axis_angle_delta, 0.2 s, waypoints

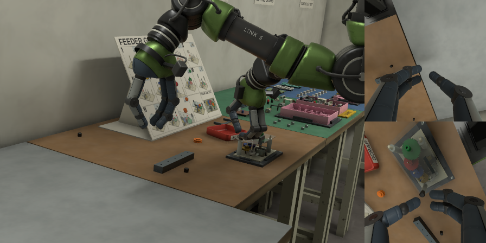R 370 57 63, 12 -7 -99, -88 45 -14, 15, tips 0 -17 129, 12 16 131, -12 15 130. L 431 383 149, 0 0 -100, 39 92 0, 14, tips 0 16 146, 12 -15 147, -12 -15 146. Base. Camera -87 1169 391, 48 -84 -25, -86 -51 9

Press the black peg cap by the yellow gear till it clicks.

right position: -0.8 -0.1 -0.1; rotation: -0.53 -0.85 0.00 3.9; gripper: 1.5; thumb: 0.0 -0.1 0.0; index: 0.0 0.0 0.0; middle: 0.0 0.0 0.0
left position: 0.0 0.0 0.0; gripper: 1.5; thumb: 0.0 0.0 0.0; index: 0.0 0.0 0.0; middle: 0.0 0.0 0.0
base: 0.0 0.0 0.0
